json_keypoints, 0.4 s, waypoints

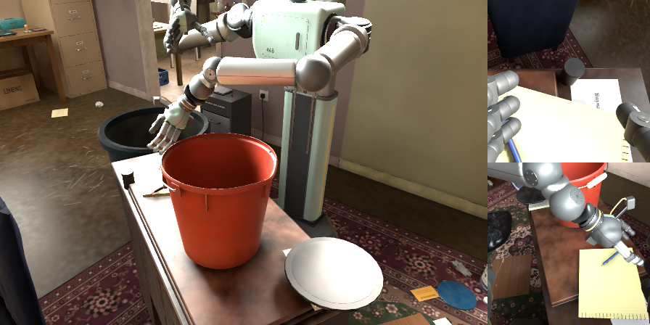R 409 -204 419, 50 71 -50, 79 -61 -8, 126, tips 0 -75 145, 23 74 147, 0 74 147, -23 74 147. L 644 -146 160, 48 -49 -73, -54 -82 19, 84, tips 0 51 145, 23 -50 147, 0 -50 147, -23 -50 147. Camera 1313 753 697, -68 -54 -50, -63 78 1
{"right": {"points": [349.2, -289.0, 479.5, 351.5, -159.5, 425.2, 466.6, -248.7, 413.7], "thumb": [0.0, -75.3, 145.1], "index": [23.0, 73.6, 146.7], "middle": [0.0, 73.6, 146.7], "ring": [-23.0, 73.6, 146.7]}, "left": {"points": [586.4, -87.2, 247.8, 615.8, -188.3, 170.2, 672.5, -103.1, 150.5], "thumb": [0.0, 51.4, 145.3], "index": [23.0, -50.5, 146.9], "middle": [0.0, -50.5, 146.9], "ring": [-23.0, -50.5, 146.9]}}

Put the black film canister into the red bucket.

{"right": {"points": [349.3, -289.0, 479.4, 351.5, -159.4, 425.2, 466.7, -248.6, 413.8]}, "left": {"points": [597.7, -165.7, 172.4, 646.6, -252.4, 87.4, 704.1, -165.3, 96.1], "thumb": [0.0, 50.1, 145.3], "index": [23.0, -49.2, 146.9], "middle": [0.0, -49.2, 146.9], "ring": [-23.0, -49.2, 146.9]}}
